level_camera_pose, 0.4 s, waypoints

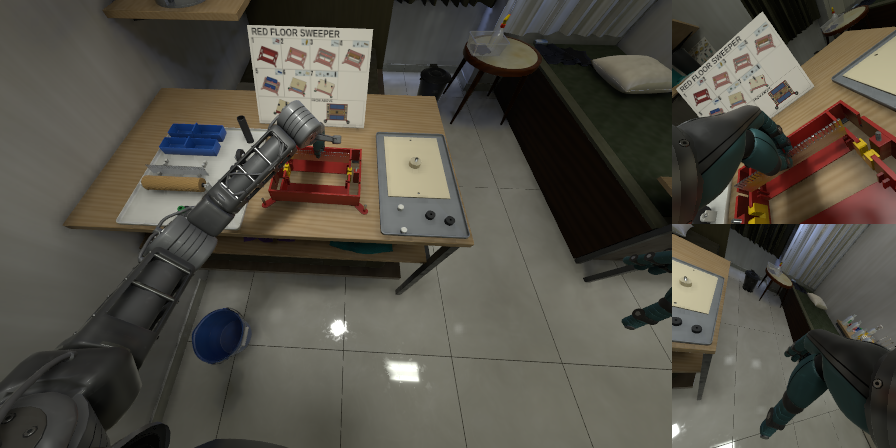R 480 366 79, 0 100 -1, 58 1 81, 96, tips 15 -12 123, 21 106 124, 4 106 125, -13 107 122. L -55 510 533, 0 100 6, -9 6 -99, 0, tips 15 -41 124, 24 -55 125, 6 -55 125, -10 -43 56. Base. Head 19 61. Camera 1443, 0 88 48, 100 0 0
R620592270500600499558501581096t500500500i500500500m500500500r500500500 L486628383500600506491506401000t500500500i500500500m500500500r500500500 B500500500 E500500

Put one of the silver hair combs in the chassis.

L486630383t501493497i499503499m500503499r500501501
